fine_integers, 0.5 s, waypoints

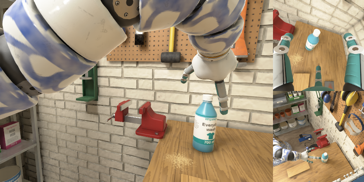R 937 -102 1125, 69 47 -55, 52 -85 -7, 142, tips 0 -82 147, 71 41 147, -71 41 147. Camera 559 -383 1171, 43 89 -17, 90 -43 2
93726,-10193,112501,-24327,-6300,-12824,14210,0,-8186,14666,7075,4080,14672,-7081,4081,14670

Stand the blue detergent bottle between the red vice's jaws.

96906,-5284,105029,-27986,-3391,-11559,14210,0,-8180,14669,7070,4075,14675,-7071,4074,14675
